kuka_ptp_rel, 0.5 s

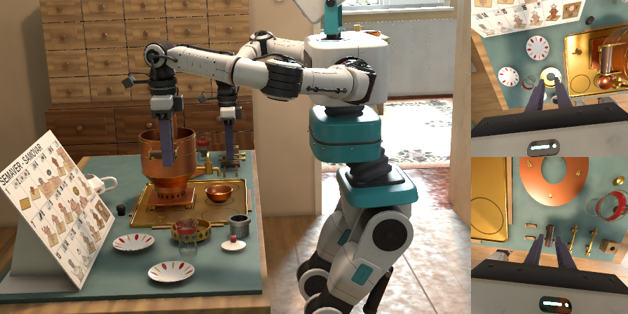R joints 99 52 -109 120 -91 76 -112, 386 -211 70, 0 0 -100, -1 -100 0, 32. L joints 106 51 -95 76 98 -100 -156, 530 360 225, 0 0 -100, -2 -100 0, 26. Torso joints 329. Base. Camera 353 1909 675, 1 -96 -28, -100 0 -4

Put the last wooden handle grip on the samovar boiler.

R: PTP_REL {A1 -2.42, A2 -0.42, A3 -1.03, A4 -0.60, A5 -2.65, A6 -1.90, A7 0.41}
L: PTP_REL {A1 0.01, A2 0.11, A3 0.05, A4 -0.02, A5 0.09, A6 0.02, A7 -0.13}
